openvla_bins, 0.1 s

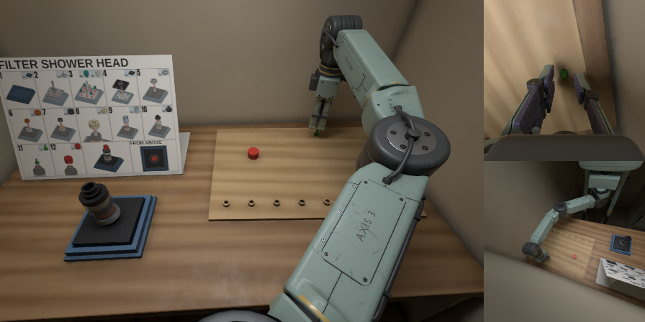R 234 -126 715, 0 73 69, 27 -66 70, 30. Base. Head -3 43. Camera 464, 0 -73 -69

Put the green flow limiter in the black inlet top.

128 132 131 128 128 128 35 128 128 128 128 128
